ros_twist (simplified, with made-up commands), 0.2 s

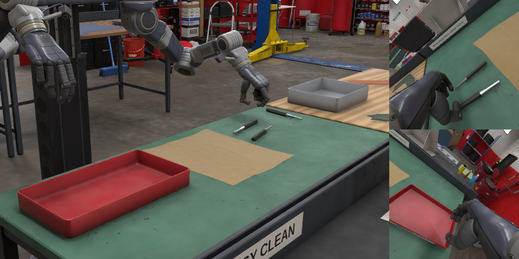R 475 -353 244, 0 0 -100, 100 0 0, 35, tips 15 22 124, 24 72 125, 6 73 125, -10 40 66, -21 39 59. L 463 382 68, 0 0 -100, -99 -15 0, 15, tips 17 -25 106, 18 -66 106, 6 -44 73, -10 -40 65, -21 -39 59. Base. Camera 1428 -901 520, -66 68 -32, 72 70 1

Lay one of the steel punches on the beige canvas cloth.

right_twist: {linear: {x: 0.000, y: 0.000, z: 0.000}, angular: {x: 0.00, y: 0.00, z: 0.00}}
right_gripper: {position: 0.040}
right_thumb: {thumb_x: 0.000, thumb_y: 0.000, thumb_z: 0.000}
right_index: {index_x: 0.000, index_y: 0.000, index_z: 0.000}
right_middle: {middle_x: 0.000, middle_y: 0.000, middle_z: 0.000}
right_ring: {ring_x: 0.000, ring_y: 0.000, ring_z: 0.000}
right_little: {little_x: 0.000, little_y: 0.000, little_z: 0.000}
left_twist: {linear: {x: -0.039, y: -0.018, z: -0.116}, angular: {x: 0.00, y: 0.00, z: 0.12}}
left_gripper: {position: 0.019}
left_thumb: {thumb_x: -0.001, thumb_y: 0.038, thumb_z: 0.008}
left_index: {index_x: -0.006, index_y: -0.053, index_z: 0.016}
left_middle: {middle_x: 0.000, middle_y: 0.000, middle_z: 0.017}
left_ring: {ring_x: 0.001, ring_y: 0.000, ring_z: 0.016}
left_little: {little_x: -0.001, little_y: 0.003, little_z: 0.013}
cmd_vel: {linear: {x: 0.000, y: 0.000}, angular: {z: 0.00}}
